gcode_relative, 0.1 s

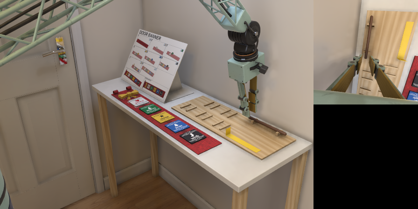R 1084 50 69, 20 0 -98, -98 0 -20, 30. Base. Camera 103 -730 699, 50 74 -44, 82 -57 -4

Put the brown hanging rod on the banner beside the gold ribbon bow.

G91 G1 X0.7 Y0.1 Z-2.9
